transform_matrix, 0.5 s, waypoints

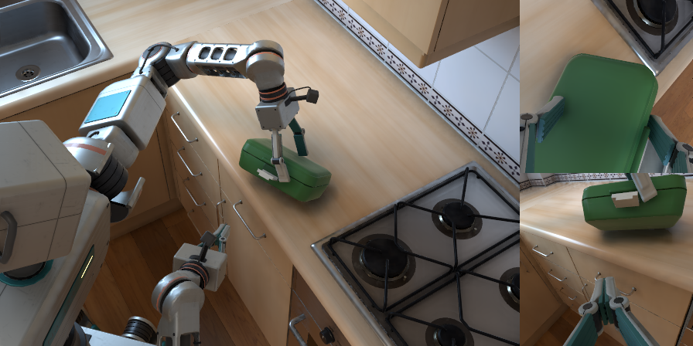R 375 286 68, 5 90 -44, 100 -5 1, 0. L 491 492 107, 35 -28 -90, -18 -96 23, 107. Camera 645 -417 1205, -16 61 -78, 97 25 0
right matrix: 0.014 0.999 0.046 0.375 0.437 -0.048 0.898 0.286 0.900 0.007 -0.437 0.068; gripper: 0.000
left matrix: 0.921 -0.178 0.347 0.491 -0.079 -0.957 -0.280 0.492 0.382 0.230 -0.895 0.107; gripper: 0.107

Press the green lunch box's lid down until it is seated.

right matrix: 0.015 0.999 0.046 0.376 0.437 -0.048 0.898 0.287 0.899 0.007 -0.437 0.067
left matrix: 0.914 -0.231 0.333 0.488 -0.232 -0.972 -0.039 0.468 0.333 -0.042 -0.942 0.091; gripper: 0.105
